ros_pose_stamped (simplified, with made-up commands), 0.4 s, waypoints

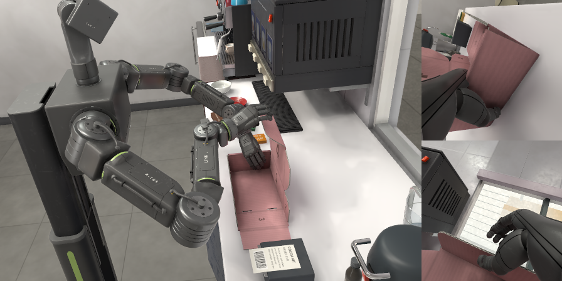R 521 6 1152, 68 51 -53, 60 2 80, 31, tips 13 20 104, 18 63 105, 3 64 105, -11 63 103, -23 62 92. L 524 123 902, 41 -3 -91, 5 100 -1, 5, tips 12 -34 103, 18 -51 104, 4 -52 105, -10 -52 102, -23 -54 91. Base. Camera 315 -1042 1725, 4 86 -51, 99 -10 -8
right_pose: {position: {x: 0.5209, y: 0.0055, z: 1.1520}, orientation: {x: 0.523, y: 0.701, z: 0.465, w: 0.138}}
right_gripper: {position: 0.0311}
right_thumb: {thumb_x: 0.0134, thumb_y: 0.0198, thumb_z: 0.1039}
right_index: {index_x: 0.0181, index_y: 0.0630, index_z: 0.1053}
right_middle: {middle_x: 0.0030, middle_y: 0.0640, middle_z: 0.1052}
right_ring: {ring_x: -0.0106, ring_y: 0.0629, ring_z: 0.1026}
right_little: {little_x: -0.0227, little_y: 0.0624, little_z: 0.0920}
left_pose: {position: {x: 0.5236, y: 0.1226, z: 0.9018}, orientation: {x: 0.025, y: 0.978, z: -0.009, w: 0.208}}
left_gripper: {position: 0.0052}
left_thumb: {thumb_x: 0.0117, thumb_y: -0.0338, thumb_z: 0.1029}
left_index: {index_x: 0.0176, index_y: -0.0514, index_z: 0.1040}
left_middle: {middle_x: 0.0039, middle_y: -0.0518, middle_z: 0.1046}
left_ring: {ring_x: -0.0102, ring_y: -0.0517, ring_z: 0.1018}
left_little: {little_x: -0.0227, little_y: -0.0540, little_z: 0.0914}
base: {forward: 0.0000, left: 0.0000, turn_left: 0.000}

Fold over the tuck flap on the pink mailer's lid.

right_pose: {position: {x: 0.5177, y: 0.0071, z: 1.1636}, orientation: {x: 0.551, y: 0.710, z: 0.428, w: 0.097}}
right_gripper: {position: 0.0389}
right_thumb: {thumb_x: 0.0128, thumb_y: 0.0137, thumb_z: 0.1048}
right_index: {index_x: 0.0179, index_y: 0.0655, index_z: 0.1052}
right_middle: {middle_x: 0.0031, middle_y: 0.0653, middle_z: 0.1052}
right_ring: {ring_x: -0.0101, ring_y: 0.0661, ring_z: 0.1019}
right_little: {little_x: -0.0236, little_y: 0.0675, little_z: 0.0920}
left_pose: {position: {x: 0.5242, y: 0.1241, z: 0.8905}, orientation: {x: 0.028, y: 0.977, z: -0.008, w: 0.213}}
left_gripper: {position: 0.0000}
left_thumb: {thumb_x: 0.0139, thumb_y: -0.0437, thumb_z: 0.0996}
left_index: {index_x: 0.0174, index_y: -0.0483, index_z: 0.1030}
left_middle: {middle_x: 0.0039, middle_y: -0.0492, middle_z: 0.1037}
left_ring: {ring_x: -0.0103, ring_y: -0.0500, ring_z: 0.1020}
left_little: {little_x: -0.0226, little_y: -0.0540, little_z: 0.0914}
